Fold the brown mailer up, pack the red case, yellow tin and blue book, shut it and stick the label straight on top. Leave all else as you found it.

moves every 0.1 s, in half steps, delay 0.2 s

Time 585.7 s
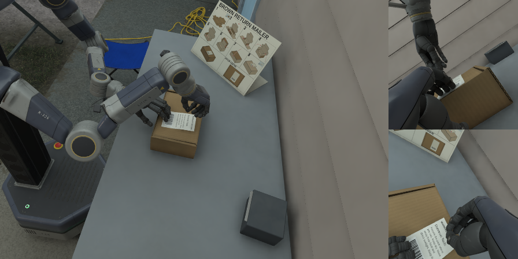C550 R524674408489599500587509549000t516542622i521555624m504559624r487561622l473563609e453662358 L498695409568569475433572518065t515493624i521414625m504412625r488413622l473410609e424693502

R486502498508466491500 L498510500m500514498
R485502495508466491500
R484504497506468491500
R480512500505476493500
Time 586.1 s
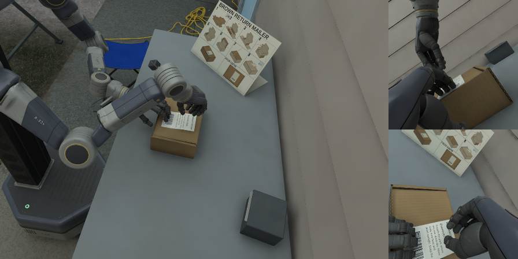C550 R521675407496600504572500570012t515534624i521560625m504560625r487561622l473563609e450666355 L498695409568569475433572518065t515493624i521413625m504413626r488413622l473410609e424693502

R475524502503486496500
R471532503502494498500
R471534505
R479522504
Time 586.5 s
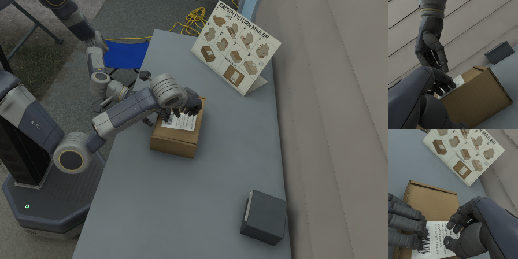C550 R517679407501600506560495580012t515533624i521560625m504560625r487561622l473563609e446670353 L498695409568569475433572518065t515493624i521413625m504413625r488413622l473410609e424693502

Li499500500
Lm500515497
hold
R500500500
R500512500
